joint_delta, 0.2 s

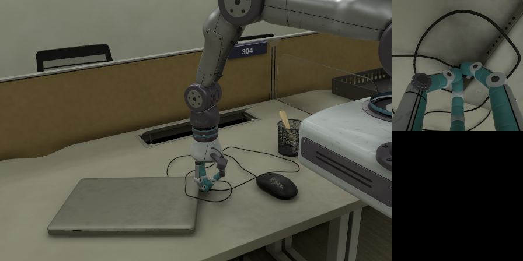R joints -30 70 88 21 -26, 408 203 20, 0 0 -100, 55 83 0, 3, tips 0 -1 118, 10 6 123, -11 6 124. Torso joints 675. Camera -323 547 500, 85 -37 -38, -43 -90 -6

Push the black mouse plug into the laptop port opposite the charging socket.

R499501500496499497t500492502i494496495m507495495
